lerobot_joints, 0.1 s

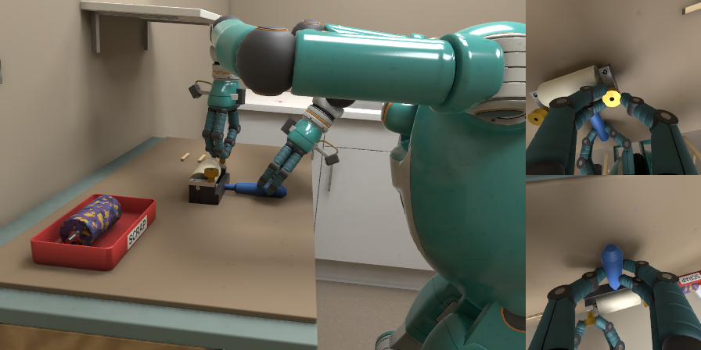R joints 111 28 -91 121 52 -77 33, 397 93 35, 51 24 -83, -11 97 21, 18, tips 0 -18 145, 12 19 147, -12 14 145. L joints 99 39 -65 87 -91 97 -35, 507 43 82, 0 1 -100, -23 -97 -1, 16, tips 0 17 145, 12 -16 146, -12 -16 146. Torso joints 452. Base. Camera 254 934 309, 17 -94 -29, -98 -20 7
{"right_j1.pos": 110.8, "right_j2.pos": 27.8, "right_j3.pos": -90.5, "right_j4.pos": 121.4, "right_j5.pos": 52.3, "right_j6.pos": -76.5, "right_j7.pos": 33.2, "right_grip.pos": 14, "right_thumb_x.pos": 0.0, "right_thumb_y.pos": -18.3, "right_thumb_z.pos": 145.5, "right_index_x.pos": 11.5, "right_index_y.pos": 18.8, "right_index_z.pos": 146.8, "right_middle_x.pos": -11.5, "right_middle_y.pos": 14.4, "right_middle_z.pos": 144.8, "left_j1.pos": 99.1, "left_j2.pos": 38.7, "left_j3.pos": -65.4, "left_j4.pos": 86.6, "left_j5.pos": -91.2, "left_j6.pos": 96.8, "left_j7.pos": -34.9, "left_grip.pos": 13, "left_thumb_x.pos": 0.0, "left_thumb_y.pos": 16.8, "left_thumb_z.pos": 145.2, "left_index_x.pos": 11.5, "left_index_y.pos": -15.7, "left_index_z.pos": 146.0, "left_middle_x.pos": -11.5, "left_middle_y.pos": -16.5, "left_middle_z.pos": 146.1, "t1.pos": 452.1, "forward.pos": 0.0, "left.pos": 0.0, "turn_left.pos": 0.0}

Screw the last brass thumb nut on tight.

{"right_j1.pos": 110.8, "right_j2.pos": 27.9, "right_j3.pos": -90.5, "right_j4.pos": 121.4, "right_j5.pos": 52.3, "right_j6.pos": -76.5, "right_j7.pos": 33.2, "right_grip.pos": 2, "right_thumb_x.pos": 0.0, "right_thumb_y.pos": -9.1, "right_thumb_z.pos": 142.0, "right_index_x.pos": 11.5, "right_index_y.pos": 7.6, "right_index_z.pos": 142.5, "right_middle_x.pos": -11.5, "right_middle_y.pos": 8.4, "right_middle_z.pos": 142.1, "left_j1.pos": 99.2, "left_j2.pos": 38.7, "left_j3.pos": -65.6, "left_j4.pos": 86.3, "left_j5.pos": -90.7, "left_j6.pos": 96.9, "left_j7.pos": -64.6, "left_grip.pos": 1, "left_thumb_x.pos": 0.0, "left_thumb_y.pos": 3.1, "left_thumb_z.pos": 140.0, "left_index_x.pos": 11.5, "left_index_y.pos": -6.0, "left_index_z.pos": 142.7, "left_middle_x.pos": -11.5, "left_middle_y.pos": -6.0, "left_middle_z.pos": 142.4, "t1.pos": 452.1, "forward.pos": 0.0, "left.pos": 0.0, "turn_left.pos": 0.0}
